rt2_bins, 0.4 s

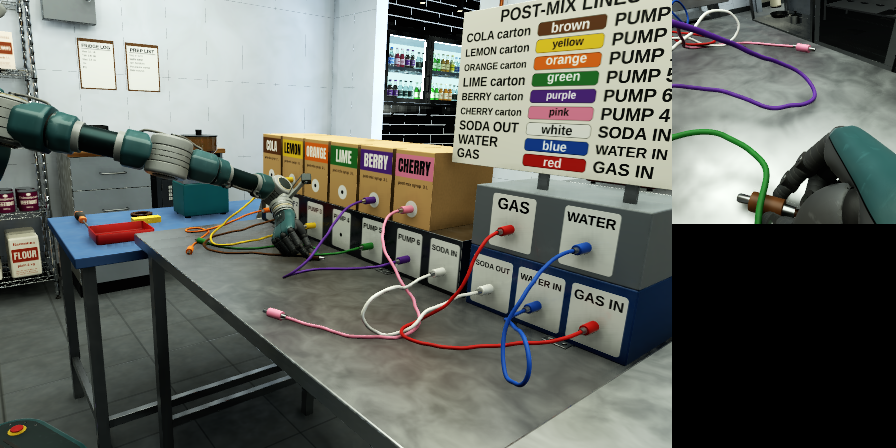R 491 -675 833, 13 -63 -77, -98 -22 1, 2, tips 18 35 125, 16 61 126, 7 43 72, -10 40 64, -21 39 58. Base. Camera -517 -1313 1195, 85 47 -23, 49 -87 3

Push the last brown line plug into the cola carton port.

0 128 128 128 128 128 128 255 128 130 127 128 127 127 128 128 125 128 128 125 128 129 125 128 128 128
